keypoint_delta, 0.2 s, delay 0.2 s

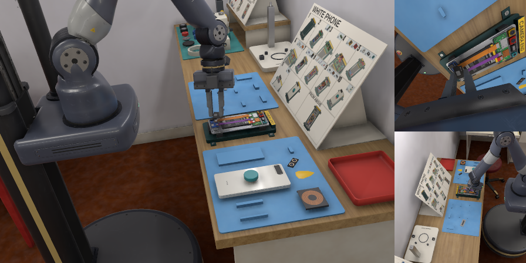R -6 529 931, -4 97 -25, 99 0 -15, 19. Base. Camera 593, -6 53 84, 99 12 0

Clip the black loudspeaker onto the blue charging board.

R482511490522500490514499509 B500500500
